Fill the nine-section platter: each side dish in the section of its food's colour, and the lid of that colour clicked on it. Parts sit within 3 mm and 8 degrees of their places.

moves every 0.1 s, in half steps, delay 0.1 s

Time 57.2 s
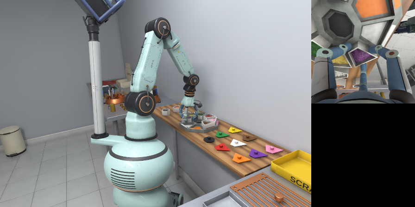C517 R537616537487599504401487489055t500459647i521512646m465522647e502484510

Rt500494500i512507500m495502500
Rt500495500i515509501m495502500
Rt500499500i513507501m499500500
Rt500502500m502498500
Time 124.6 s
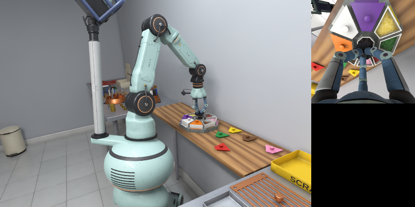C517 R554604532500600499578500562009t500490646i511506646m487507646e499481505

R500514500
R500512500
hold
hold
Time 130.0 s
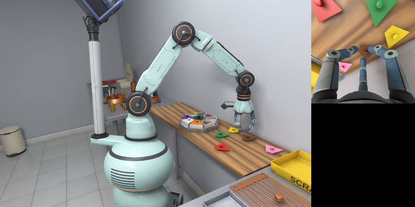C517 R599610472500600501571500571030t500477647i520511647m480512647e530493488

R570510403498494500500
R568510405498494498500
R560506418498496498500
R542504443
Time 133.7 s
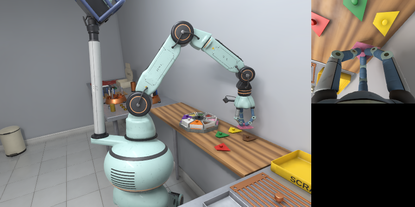C517 R598605481502600500593499537010t500486645i511506644m489507644e529492489

R441506605502538502500
R441506605502540500500
R441504605502540500500
R441502603502538502500
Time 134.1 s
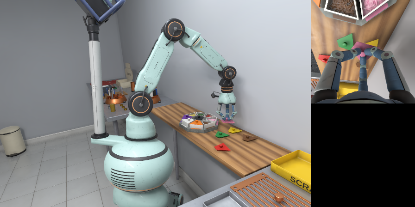C517 R585606504501600499600499508010t500486645i511506644m489507644e519488499

R444502599502538502500
R452502586502534500500
R465502562502524500500
R483500532502512500500
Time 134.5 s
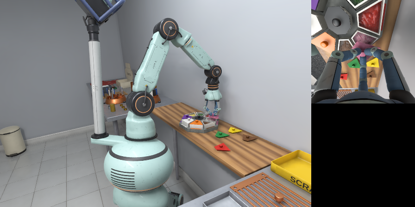C517 R574606524501600499598499482010t500486645i511506644m489507644e512486506

R494500511
hold
R500500500502500502500
hold
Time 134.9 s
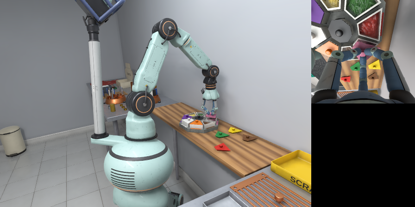C517 R572606526500600500598500478010t500486645i511506644m489507644e511486507

hold
R502504500
R502508500
R502514500
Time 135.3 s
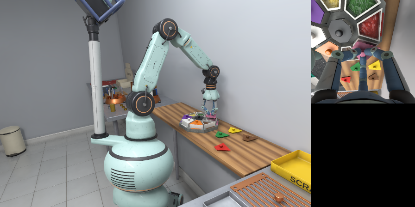C517 R572607526500600500598500478010t500486645i511506644m489507644e512486507

R500522500
R500526500
R500526500500500498500
R500524500
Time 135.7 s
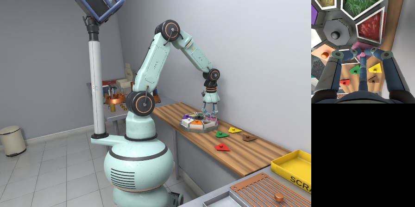C517 R573612526500600500598500478010t500486645i511506644m489507644e514488508

R500526500
R500528500
R500530498
hold
R502526498
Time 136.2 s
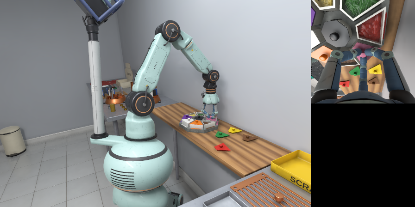C517 R572613527501600501598499478010t500487643i510507643m489508643e515488508

R502516498
R502502498
R500490498
R500480500
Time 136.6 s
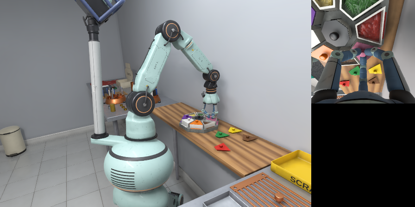C517 R573612526500600500598500478010t500486645i511506644m489507644e514488508

R500482500
hold
R500496500
R500498500
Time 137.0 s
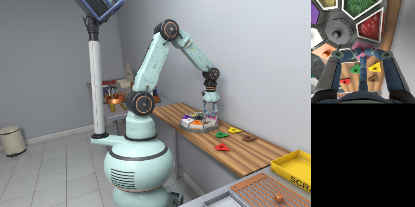C517 R573609526501600500598499478010t500486645i511506644m489507644e513487508

hold
hold
R500506500
R500512500t500508496i489494494m511494494
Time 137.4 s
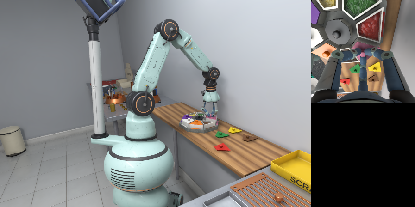C517 R572609526501600500598499478010t500486645i511506644m489507644e512487507

R500514500t500507497i491495496m509495496
R500512500t500505498i494497497m506496497
Rt500502499i498499499m502499499
Rt500499500i501500500m499500500
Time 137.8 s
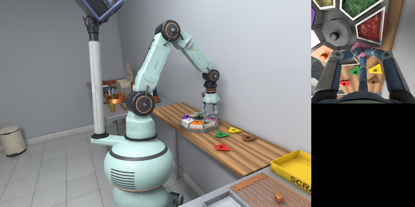C517 R572612527501600500598499478011t500486645i511507645m489507645e514488508

Rt500498500i502501500m498501500
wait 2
Rt500497500i502501500m498501500
R500492500t500496500
R500482500t500496500
R500470500t500497501i503502501m497501501
